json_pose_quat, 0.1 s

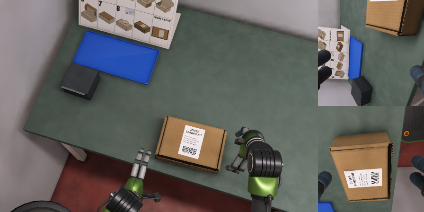R 444 -143 1073, 3 21 -98, -100 7 -2, 100, tips 0 -59 145, 12 58 147, -12 57 147. L 340 146 1065, 82 -6 -56, -56 4 -83, 99, tips 0 59 145, 12 -58 147, -12 -58 147. Base. Camera 127 52 2218, 35 7 -94, 19 -98 0
{"right": {"position": [0.444, -0.143, 1.073], "rotation": [0.084, -0.680, 0.725, 0.064], "gripper": 0.100, "thumb": [0.000, -0.059, 0.145], "index": [0.012, 0.058, 0.147], "middle": [-0.012, 0.057, 0.147]}, "left": {"position": [0.340, 0.146, 1.065], "rotation": [0.318, -0.603, 0.646, -0.343], "gripper": 0.099, "thumb": [0.000, 0.059, 0.145], "index": [0.012, -0.058, 0.147], "middle": [-0.012, -0.058, 0.147]}, "base": [0.000, 0.000, 0.000]}

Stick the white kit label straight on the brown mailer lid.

{"done": true}
